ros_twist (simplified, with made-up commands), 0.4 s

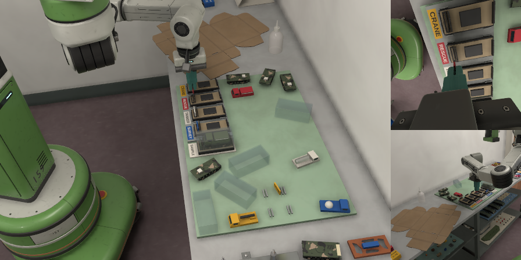R 488 258 103, 0 -1 -100, 94 35 0, 2. Base. Camera 802 -723 935, -22 67 -71, 97 24 -8

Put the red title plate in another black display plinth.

twist: {linear: {x: -0.020, y: 0.024, z: -0.085}, angular: {x: 0.01, y: 0.01, z: 0.01}}
gripper: {position: 0.000}
cmd_vel: {linear: {x: 0.000, y: 0.000}, angular: {z: 0.000}}
